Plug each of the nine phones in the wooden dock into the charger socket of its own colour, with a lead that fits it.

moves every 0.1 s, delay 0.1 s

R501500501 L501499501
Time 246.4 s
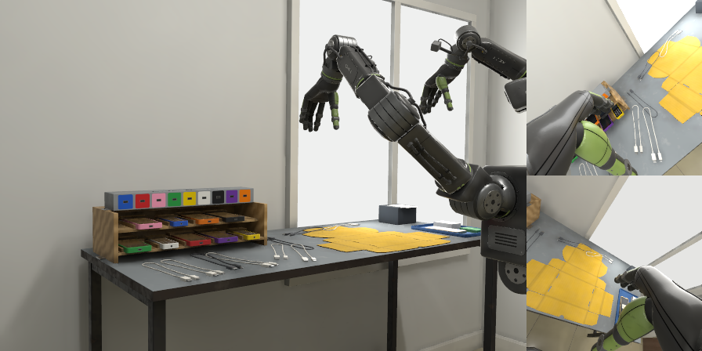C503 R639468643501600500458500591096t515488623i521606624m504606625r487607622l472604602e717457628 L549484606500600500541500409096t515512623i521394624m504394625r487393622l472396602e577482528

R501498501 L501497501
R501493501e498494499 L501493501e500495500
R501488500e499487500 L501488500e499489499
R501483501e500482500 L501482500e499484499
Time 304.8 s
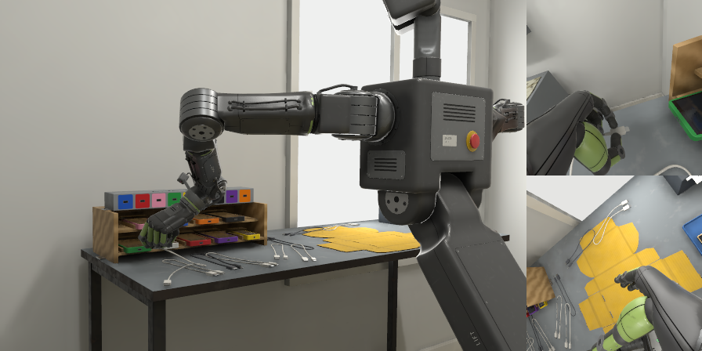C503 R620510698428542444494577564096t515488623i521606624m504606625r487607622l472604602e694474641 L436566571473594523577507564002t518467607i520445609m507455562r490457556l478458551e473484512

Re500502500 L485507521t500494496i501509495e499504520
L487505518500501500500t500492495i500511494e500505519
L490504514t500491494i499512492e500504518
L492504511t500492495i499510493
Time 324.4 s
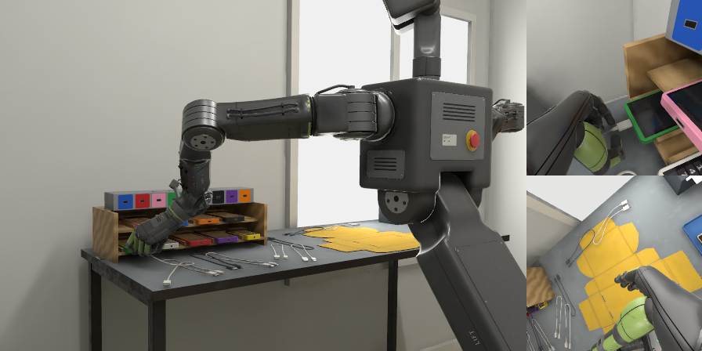C503 R620510698428542444495577564096t515488623i521606624m504606625r487607622l472604602e694475641 L426572586474589538582500557008t517469607i518437608m506456570r490460565l478461557e473489521

L501498498t500499500i500501500m500500504
L502495497l500500501
L503492495
L504490492
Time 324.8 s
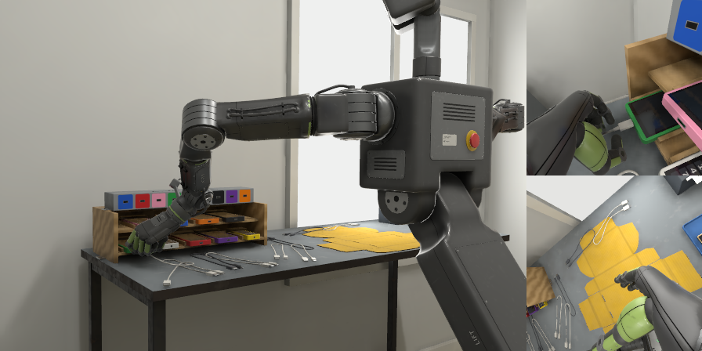C503 R620510698428542444495577564096t515488623i521606624m504606625r487607622l472604602e694475641 L426571586474589537582500557008t518469607i518436608m506456574r490460566l478461559e473488519

L506491490l501500501
L504494493
hold
hold
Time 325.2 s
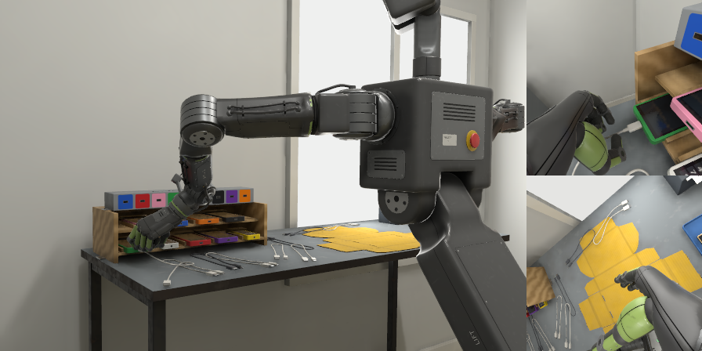C503 R620510698428542444494577564096t515488623i521606624m504606625r487607622l472604602e694475641 L428568583474589537582500557008t518469607i518436608m506456574r490460566l479461560e473487516

hold
hold
L507497490
L513494481
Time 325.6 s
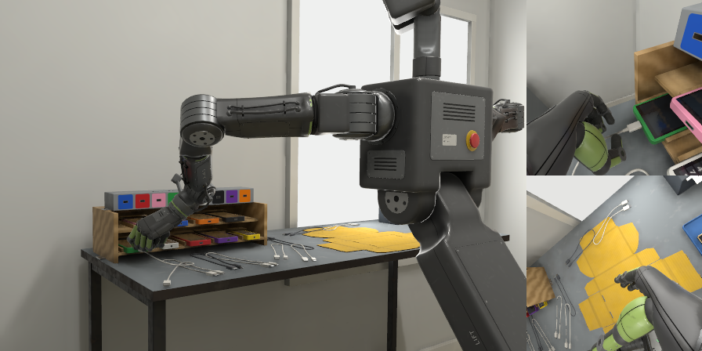C503 R619510698428542444495577564096t515488623i521606624m504606625r487607622l472604602e694475641 L428568583474589537582500557008t518469607i518436608m506456574r490460566l479461560e473487516

L515492478500497500500
L515490482500493500500t499507500i499494500
L514488490500484500500t497518504i497483504
L514486498500475500500t497520512i497476516
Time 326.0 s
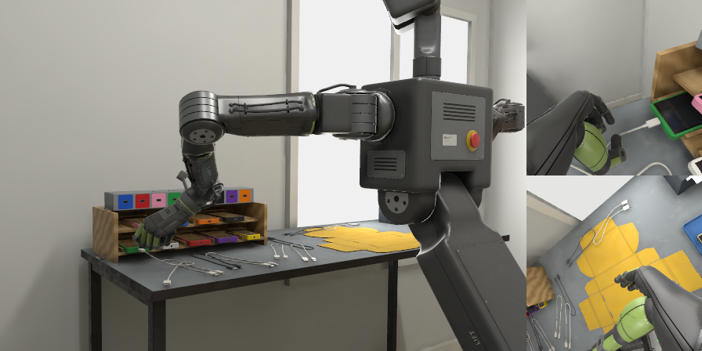C503 R620510698428542444494576564096t515488623i521606624m504606625r487607622l472604602e694475641 L434565575472589536579500561010t517470607i518435608m506456574r490460566l479461560e474485508

L515488503500471500500t499520516i499483516
L516491504500470500500t501512512
L517496505500470500500t502505506i501498503e501504539
L519500505500470500500t500502502i500498501e503506538
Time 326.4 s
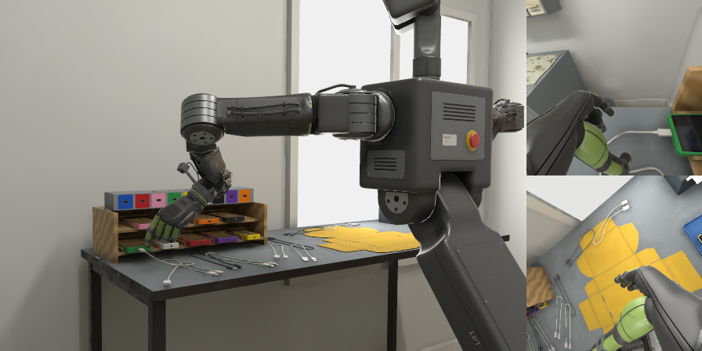C503 R619510698428542444495577564096t515488623i521606624m504606625r487607622l472604602e694474641 L441560575459589520543500590047t516496623i515412625m506456574r490460566l479461560e473486524

L519501505500470500500e504508534
Re499501500 L519503504500470500500e506508532
L518502504500470500500e507502532
L517501505501470500500e508496533
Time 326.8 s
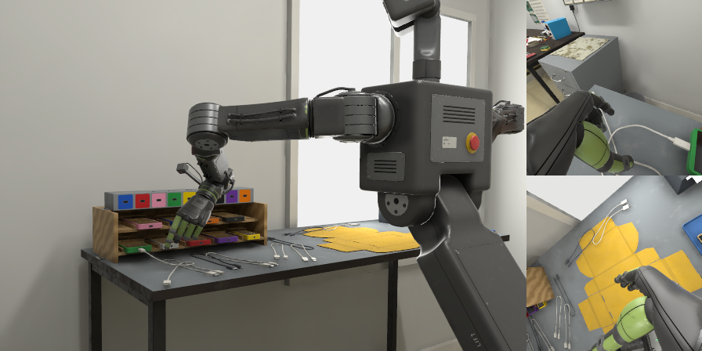C503 R620510698428542444495577564096t515488623i521606624m504606625r487607622l472604602e694474641 L449561577455589499498500600049t515497625i515410625m506456574r490460566l479461560e475488538

L517503505500471500500e509499529
L517502504500471500500e508503525
L517503504500470500500e508507520
L517502503501470500500e506509515
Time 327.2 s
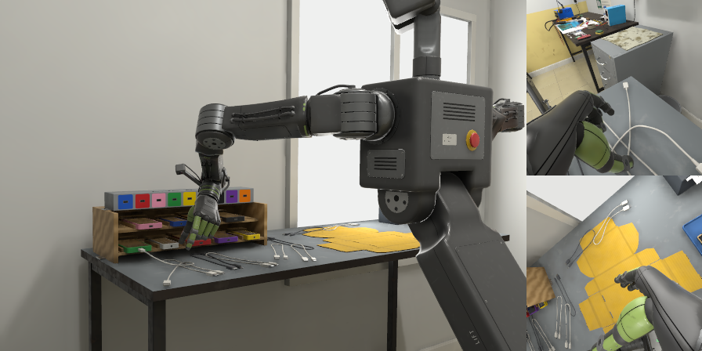C503 R620510698428542444494577564096t515488623i521606624m504606625r487607622l472604602e694475641 L456562578458589481459500591049t515497625i515410625m506456574r490460566l479461560e478488547

L517501504501471500500e507502514
L516503503500471500500
L516503504501470500500
L516504503501470500500
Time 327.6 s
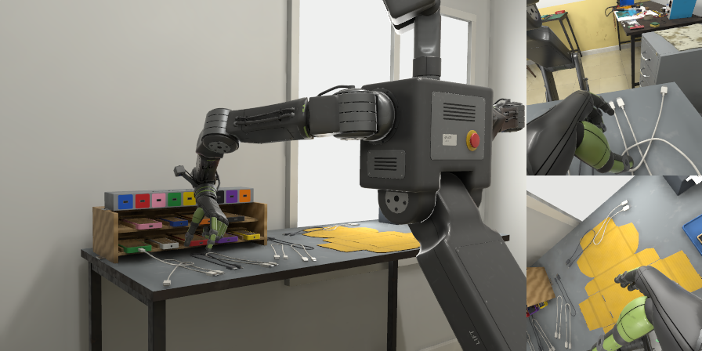C503 R620510698428542444494576564096t515488623i521606624m504606625r487607622l472604602e694474641 L464563580471589465423500564049t515497625i515410625m506456574r490460566l479461560e481491553

L516502502501471500500
L516502502500471500500
L516502502500470500500
L516503502501470500500
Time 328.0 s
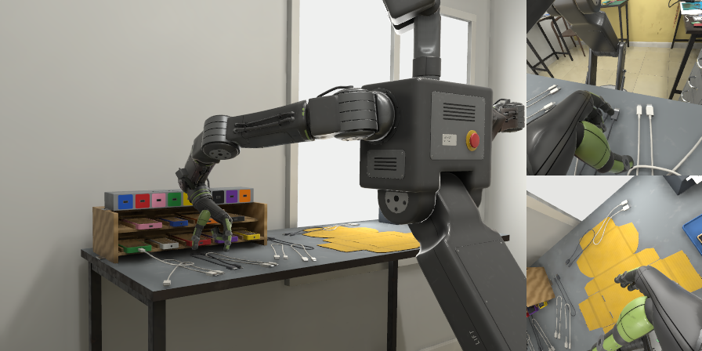C503 R620510698428542444495577564096t515488623i521606624m504606625r487607622l472604602e694474641 L472565582490589456403500523049t515497625i515410625m506456574r490460566l479461560e480495550

L515504501501470500500
L514504501500471500500
L513506500500472500500
L511508500501474500500
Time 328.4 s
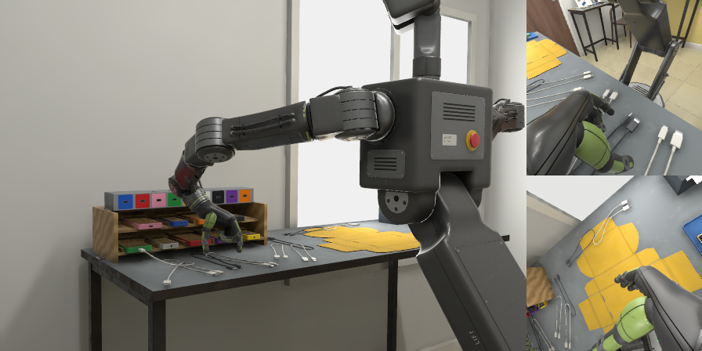C503 R620510698428542444494577564096t515488623i521606624m504606625r487607622l472604602e694474641 L479566583510589455403500477049t515497625i515410625m506456574r490460566l479461560e477496541

L508508500501479500500
L506506500500485500500
L504504500500489500500
L503504499501491500500
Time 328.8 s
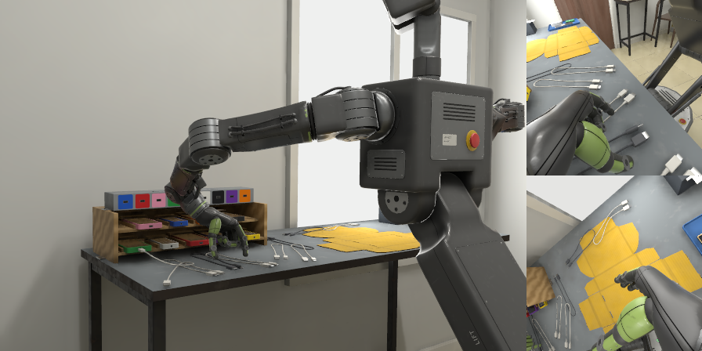C503 R620510698428542444495577564096t515488623i521606624m504606625r487607622l472604602e694474641 L484570584524589461415500447049t515497625i515410625m506456574r490460566l479461560e475497531

L502502499501495500500
hold
hold
hold
L507497502502501497500
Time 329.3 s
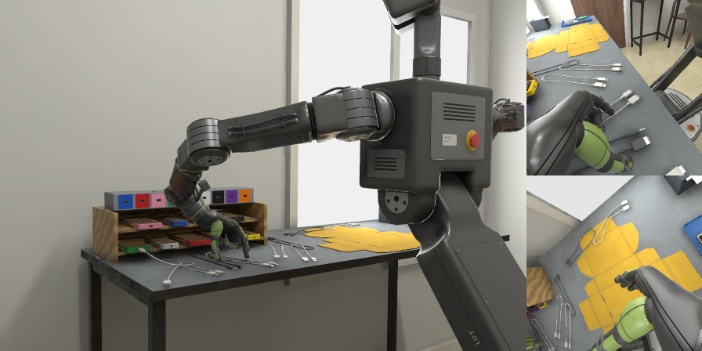C503 R620510698428542444495577564096t515488623i521606624m504606625r487607622l472604602e694474641 L485571584528589464420500440049t515497625i515410625m506456574r490460566l479461560e475498528

L514495506504501494500
L516497506505501494500
L514501505505501495500
L508505502503501497500
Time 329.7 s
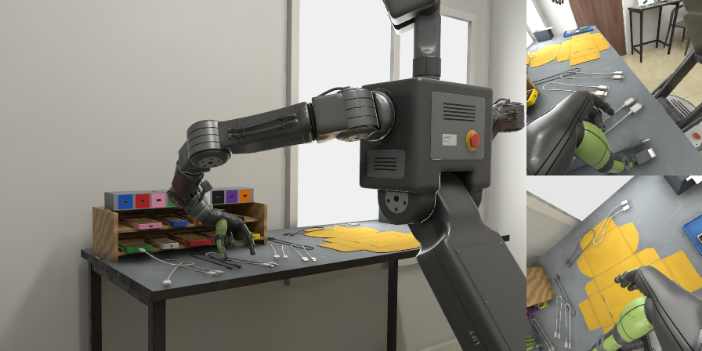C503 R620510698428542444495577564096t515488623i521606624m504606625r487607622l472604602e694474641 L490570587533589468419508442049t515497625i515410625m506456574r490460566l479461560e475499528

L502508500
L500508499500500499500
L500506499
L498503498
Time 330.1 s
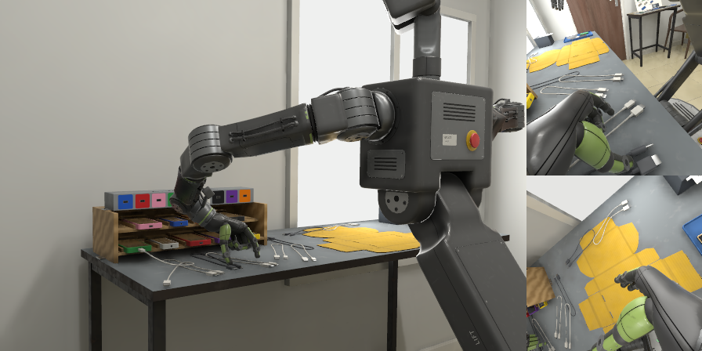C503 R620510698428542444495577564096t515488623i521606624m504606625r487607622l472604602e694474641 L492573588535588469419512442049t516497625i515410625m506456574r490460566l479461560e476502530

L496502494t498500500
L493502491
L491502489t497502499
L494502487t497505499
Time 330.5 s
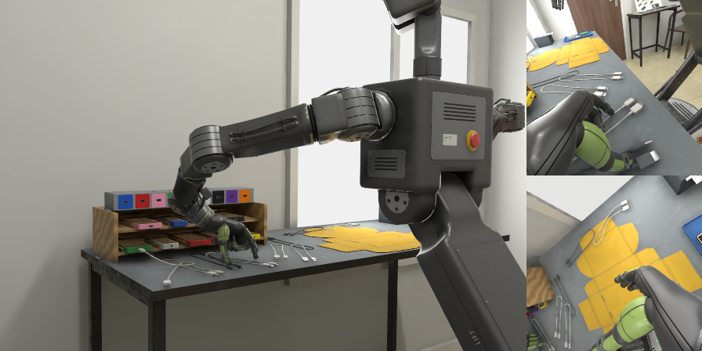C503 R620510698428542444494577564096t515488623i521606624m504606625r487607622l472604602e694474641 L490573587535588469419512443045t517493625i515410625m506456574r490460566l479461560e476502529

L497502485
L499502485t498508499
L500502486t499505499i499503496
L501498490t502496493i501512483
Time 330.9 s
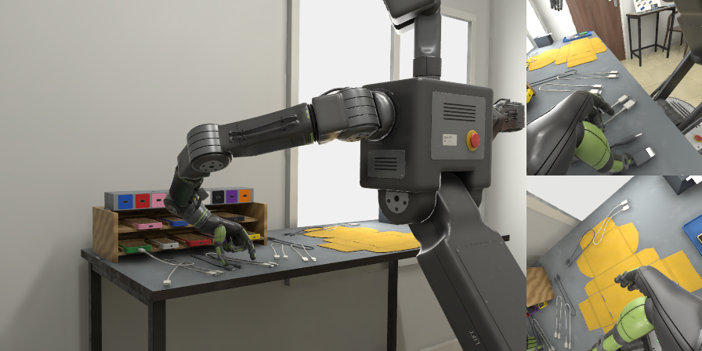C503 R620510698428542444494577564096t515488623i521606624m504606625r487607622l472604602e694474641 L489573582535589469419512443046t514494624i515410625m506456574r490460566l479461560e475501524

L501494495500500500500t502490484i501511483
L499492500499500501500t501490484i501509487
L498495502498500503500t500491489i501509496
L496501503496500506500t500490496i501511499
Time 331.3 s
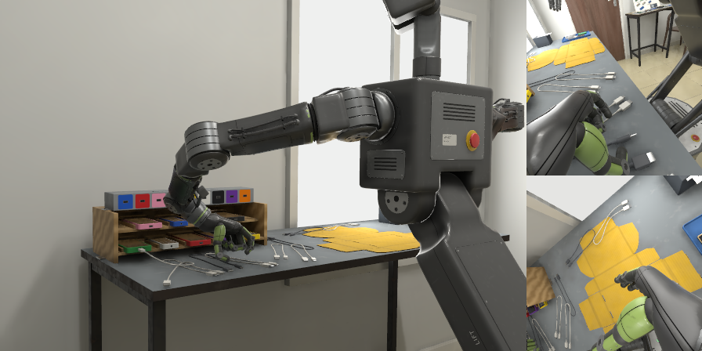C503 R619510698428542444495577564096t515488623i521606624m504606625r487607622l472604602e694474641 L489571580534589469419511442030t516485610i516423608m506456574r490460566l479461560e475499523

L494506503494500508500t501488499i501510500
L495505502t500498499i500500499l500500499
L498501500499500502500t500502500i500502500l500501500
Lt501500500i500501500
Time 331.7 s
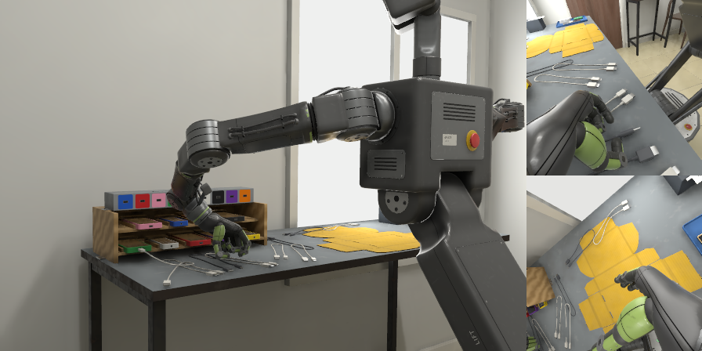C503 R620510698428542444495577564096t515488623i521606624m504606625r487607622l472604602e694474641 L486573582527589463418500442016t516475606i517432607m506456574r490460566l479461559e475499526

Lt500500499i501507499m500500499r500499499l500500499
Lt500498500i500502500m500500501r500499500l500499500
Lt500498500m500500501
Lt501494499i501503499m500500499r500500499l500500499
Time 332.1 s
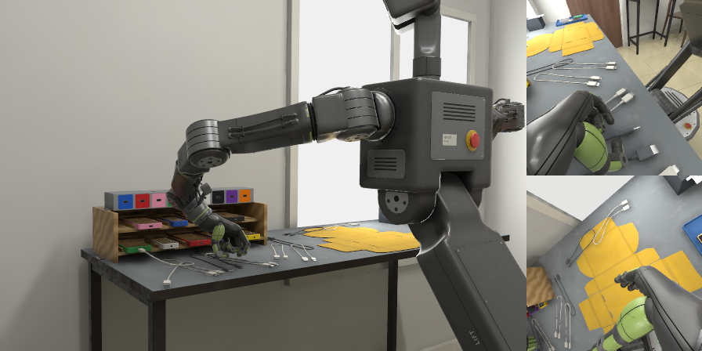C503 R620510698428542444495577564096t515488623i521606624m504606625r487607622l472604602e694474641 L486573581526589463418500442014t517475606i518436607m506456574r490459565l479461559e475498526

Lt501496500i500499500m499500500r500500501l500501500
Lt500497499i500503499m500500499r500501500
Lt500500501i499498501m500500501r500500501
hold
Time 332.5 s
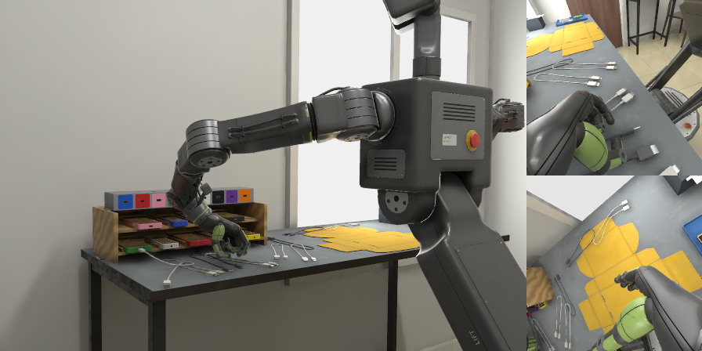C503 R620510698428542444495577564096t515488623i521606624m504606625r487607622l472604602e694474641 L486573581526589463418500442009t517470606i518437607m506457574r490460566l478461559e475498526

hold
Lt499506500i499493500
Lt498516504i498482505
Lt498519513i497477517
Lt499519517i499481517
